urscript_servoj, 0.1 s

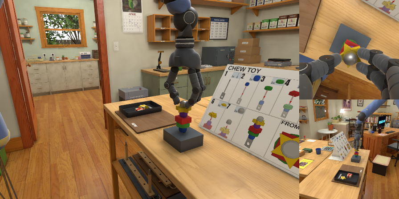R joints -11 140 -14 121 -39 28 -131, 547 -593 164, 0 0 -100, -10 -99 0, 28, tips 0 -26 176, 15 24 178, -15 25 178. Torso joints 630. Base. Camera -42 -854 354, 79 54 -28, 56 -83 -2
servoj([-0.1941, 2.4505, -0.2494, 2.1114, -0.6893, 0.4847, -2.2916])
rq_move(208)
set_thumb([0.000, -0.026, 0.176])
set_index([0.015, 0.024, 0.178])
set_middle([-0.015, 0.025, 0.178])
set_torso([0.630])
set_base([0.000, 0.000, 0.0000])

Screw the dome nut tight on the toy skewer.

servoj([-0.2034, 2.4897, -0.2821, 2.1142, -0.6274, 0.4952, -2.7157])
rq_move(223)
set_thumb([0.000, -0.021, 0.176])
set_index([0.015, 0.020, 0.178])
set_middle([-0.015, 0.021, 0.178])
set_base([0.000, 0.000, 0.0001])
